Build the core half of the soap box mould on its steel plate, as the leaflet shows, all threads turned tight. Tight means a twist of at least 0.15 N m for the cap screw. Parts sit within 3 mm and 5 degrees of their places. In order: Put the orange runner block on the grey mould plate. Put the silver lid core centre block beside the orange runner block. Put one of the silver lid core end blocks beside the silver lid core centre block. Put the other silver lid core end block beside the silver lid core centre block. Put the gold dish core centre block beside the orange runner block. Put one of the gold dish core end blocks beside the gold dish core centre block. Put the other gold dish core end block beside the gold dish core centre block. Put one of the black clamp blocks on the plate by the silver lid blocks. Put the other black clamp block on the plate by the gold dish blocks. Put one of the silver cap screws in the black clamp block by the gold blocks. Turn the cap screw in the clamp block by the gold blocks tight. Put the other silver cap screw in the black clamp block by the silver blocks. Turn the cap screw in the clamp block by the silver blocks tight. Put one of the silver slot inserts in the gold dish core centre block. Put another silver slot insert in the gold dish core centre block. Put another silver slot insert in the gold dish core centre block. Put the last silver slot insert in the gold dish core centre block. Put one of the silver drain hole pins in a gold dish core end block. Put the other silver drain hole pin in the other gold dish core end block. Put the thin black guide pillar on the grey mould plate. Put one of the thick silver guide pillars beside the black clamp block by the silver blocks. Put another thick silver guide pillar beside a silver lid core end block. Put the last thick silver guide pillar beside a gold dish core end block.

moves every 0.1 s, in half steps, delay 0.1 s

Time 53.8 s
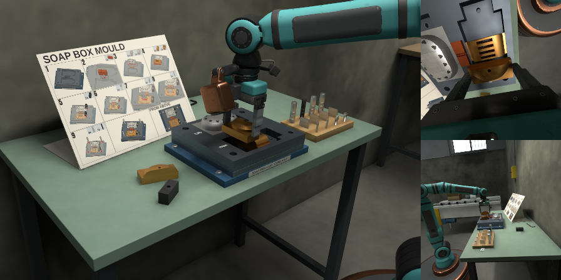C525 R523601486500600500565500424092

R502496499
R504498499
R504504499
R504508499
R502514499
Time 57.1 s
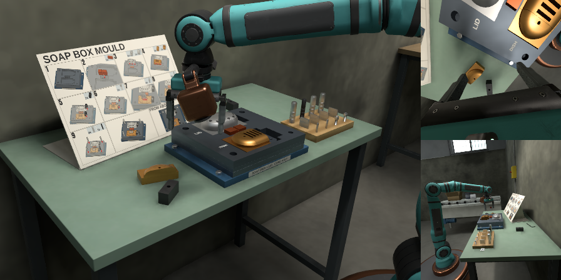C525 R492598475500600501600500492109

R410546465500432500500
R436556476498450501500
R462562484498470501500
R481554493499484502500
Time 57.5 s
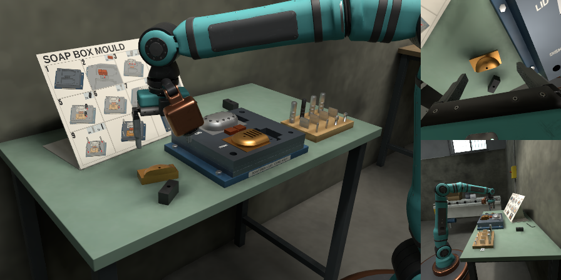C525 R476606468501600501594499534109

R495540497501494502500
R500526500
R502512499
hold
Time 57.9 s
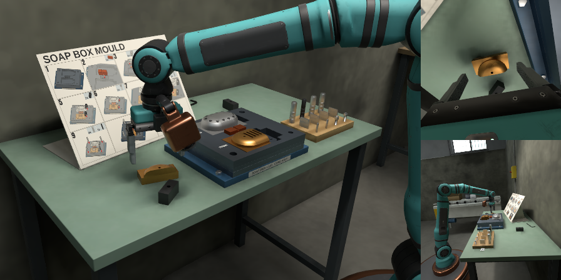C525 R473614467500600500591500540109

hold
hold
R502508501
R501520504
R501532504
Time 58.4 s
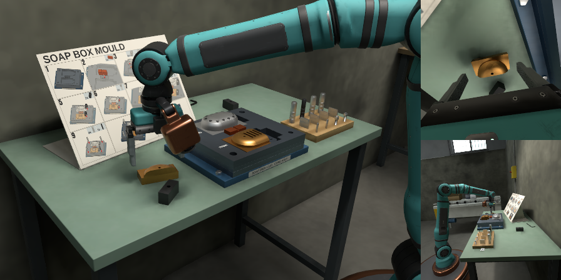C525 R473615467500600500592500540109

R501538502
R502534499
R502524499
R502512499
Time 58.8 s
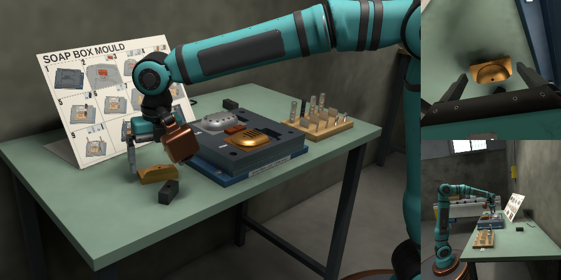C525 R473621468500600500592500540109

R502504501500500500460
R502500501500500500460
R502498501500500500460
R502498499500500500490
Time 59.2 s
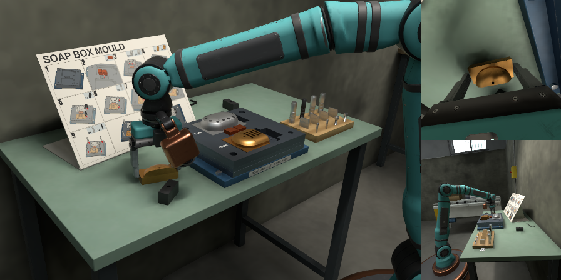C525 R473623468500600500592500540092

R504494499500500500490
R504482499500500500490
R506464500500502500500
R519434507500510500500
R539408517501520502500
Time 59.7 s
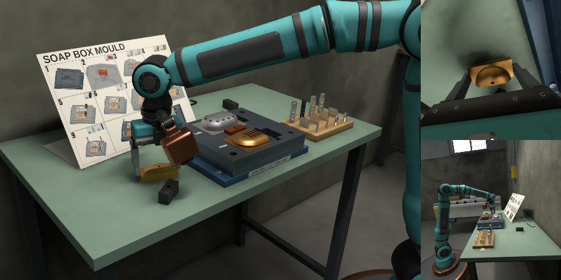C525 R473621468500600500592499540092

R568392531499536502500
R596396546499550502500
R619412555500562500500
R632430562500570500500
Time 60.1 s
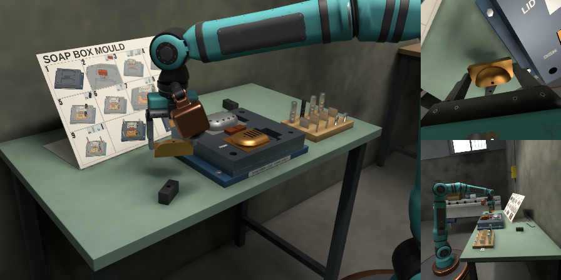C525 R484605473499600500598501519092

R637442565500574500500
R641450566500576500500
R641454566500576500500
R641456566500576500500
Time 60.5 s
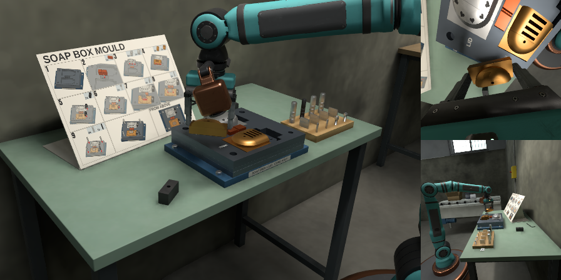C525 R506597484500600500598500478092

R639460564500574500500
R634466563500572500500
R619484555500564500500
R602504546500554500500
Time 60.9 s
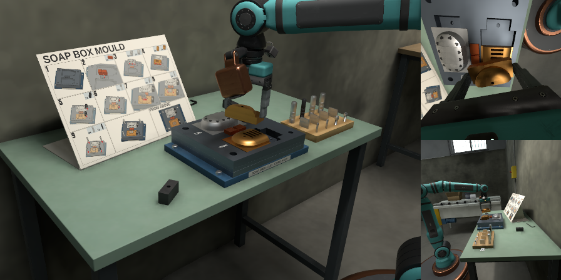C525 R528591494499600500580500440092

R571528533502538499500
R542544521502524499500
R519542509
R507532504500504500500
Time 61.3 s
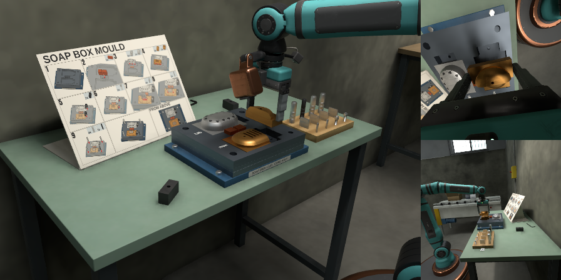C525 R539597500500600500565501424092

R504514499
hold
hold
hold
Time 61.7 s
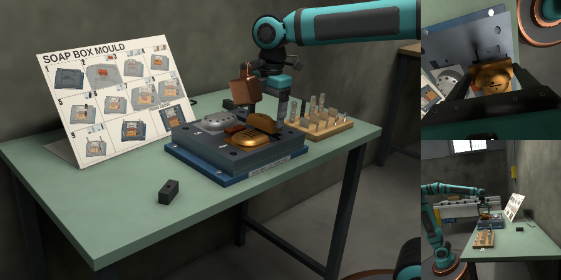C525 R540601500500600500565500424092

hold
hold
hold
R499494498
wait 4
R504496501
R504500501
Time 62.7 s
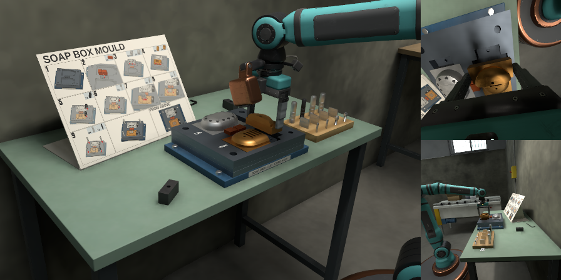C525 R540601500500600500565500424092

R504504501
R502508499
R502514499
R501520498
